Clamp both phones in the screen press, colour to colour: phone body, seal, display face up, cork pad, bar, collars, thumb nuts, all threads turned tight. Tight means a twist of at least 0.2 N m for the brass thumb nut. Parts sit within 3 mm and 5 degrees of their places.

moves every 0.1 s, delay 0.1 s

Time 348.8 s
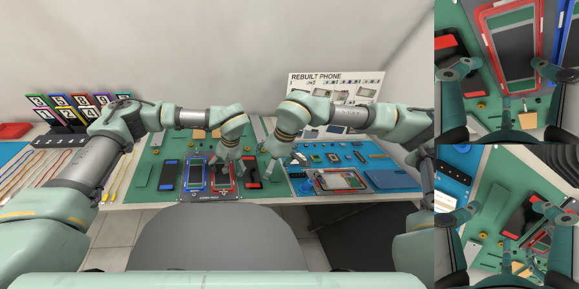C548 R547613326500600500400500497099t500442647i550529646m450529647e613552303 L509622331500600503406501467099t500554646i547473646m445468646e439561325 E500548

Lm500500501
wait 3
L499498499
L499497499
L499496499
L499495499
L499493499500501500500m499500500
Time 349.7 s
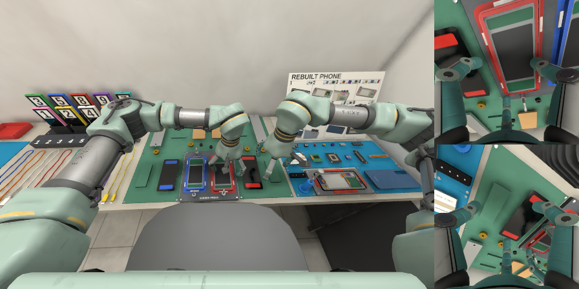C548 R547613326500600500400500497099t500442647i550529646m450529647e613552303 L509622331500600503406501467099t500554646i547473646m444468647e439560325 E500548

L499488498499509500500
L500484496498518501500
L500483494498523501500
L500486493498521501500m500499500
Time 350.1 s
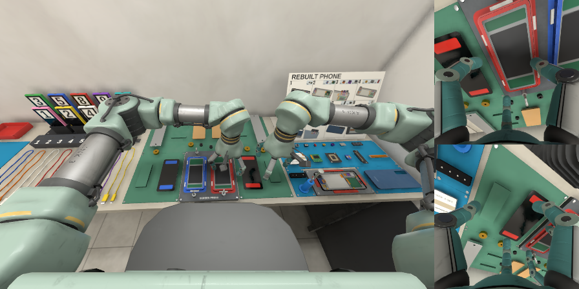C548 R547612326500600500400500497099t500442647i550529646m450529647e613552303 L509618330500600502402500481099t500554646i547473646m444468647e439556326 E500548

L499490493498516501500
L499493495498510500500
L499496496499506500500
hold
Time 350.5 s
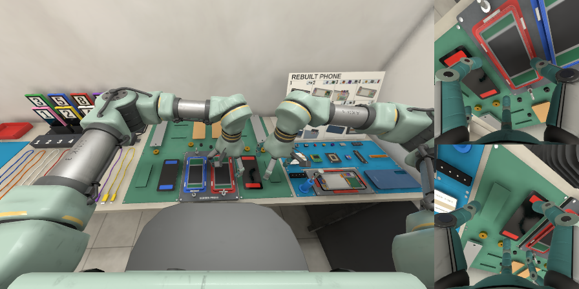C548 R547612326500600500400500497099t500442647i550529646m450529647e613552303 L509615329500600500400500496099t500554646i547473646m444467647e439554326 E500548

Lm499500500
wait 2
L494501497500500501500t500498500i498501500m507504500
L489504495500500503500m510506500
L486509494500500504500m510506500
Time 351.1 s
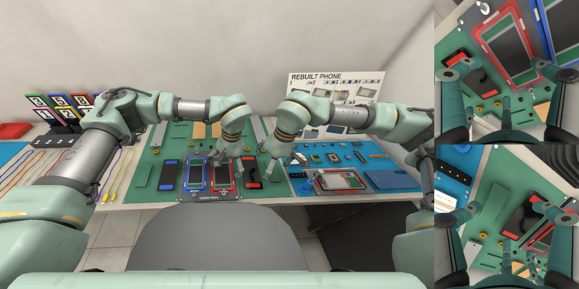C548 R547612326500600500400500497099t500442647i550529647m450529647e613552303 L508616328499600500400499497096t500553646i547473646m447469647e439554326 E500548

L488512494500500504500t500501500i496502500m501501500
L492512496t500496500i491505499m504502500
L496510497t500503500i499500500m502501500
L498508498500500501500t500500501i502498500
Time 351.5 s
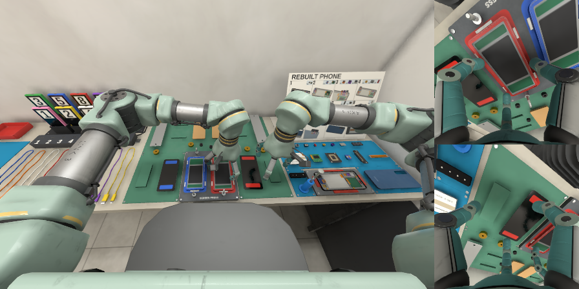C548 R547612326500600500400500497099t500442647i550529647m450529647e613552303 L505619327495600500400495496085t500551646i541476646m453473647e438555326 E500548

L499505499t500501500
L499503499
hold
Li501500500
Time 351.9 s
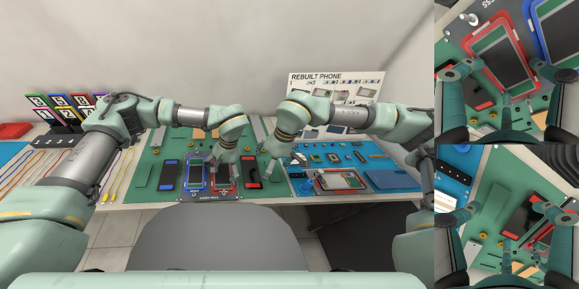C548 R547612326500600500400500497099t500442647i550529646m450529647e613552303 L505621327494600500400494497088t500552647i544474646m454474647e438556326 E500548

L499500499
hold
L499501499
L499502499i501500501m501501500
L499504499i502500501
hold
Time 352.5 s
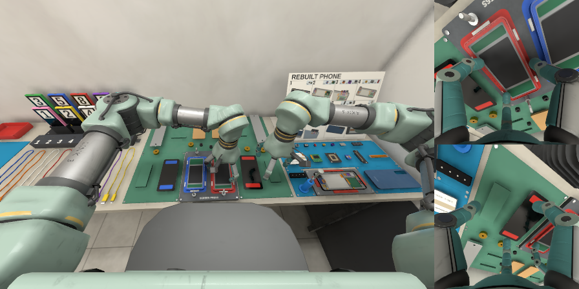C548 R547612326500600500400500497099t500442647i550529646m450529647e613552303 L505621327495600500400495496087t500552647i545474646m455474646e438557326 E500548

hold
L499502498
L499499498i501499500
L500494497500500500500
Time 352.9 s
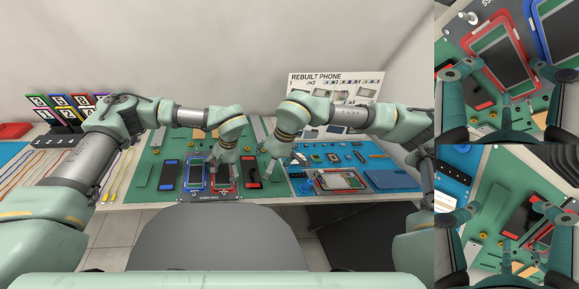C548 R547613326500600500400500497099t500442647i550529646m450529647e613552303 L505622327495600500400495496087t500552647i545475647m455474646e438557326 E500548

L501487496500500499500m500500501
L506483492500500497500
L509482489500500496500
L510487489i499500500
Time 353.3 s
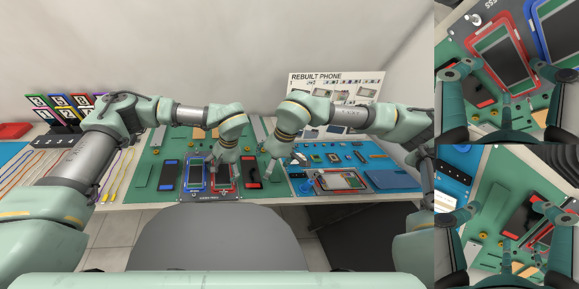C548 R547612326500600500400500497099t500442647i550529647m450529647e613552303 L506618326497600500400497496088t500552647i546474647m455474647e438555325 E500548

L508490492
L504494495500500499500
L502496497
hold
